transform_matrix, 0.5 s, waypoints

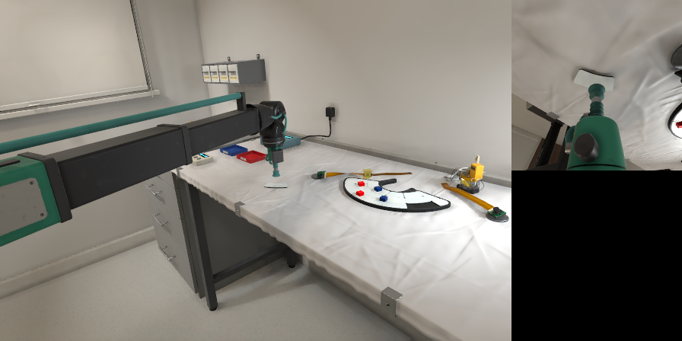R 367 -888 783, 0 0 -100, -37 -93 0, 40. Camera -403 -328 1148, 79 -50 -34, -56 -82 -10
matrix: 0.930 -0.367 0.001 0.367 -0.367 -0.930 -0.001 -0.888 0.002 0.001 -1.000 0.783; gripper: 0.040

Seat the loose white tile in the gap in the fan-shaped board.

matrix: 0.930 -0.367 0.001 0.365 -0.367 -0.930 -0.002 -0.883 0.002 0.002 -1.000 0.755; gripper: 0.000
